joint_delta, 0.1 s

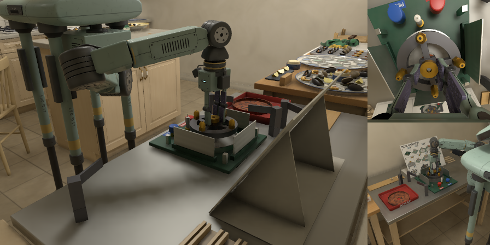R joints 54 109 -72 111 -66 98 -108, 645 44 100, 0 0 -100, 17 99 0, 35. Torso joints 553. Base. Camera 1114 -643 445, -60 70 -40, 76 64 -2

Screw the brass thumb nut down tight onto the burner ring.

R508528483501518473764491 B500500500
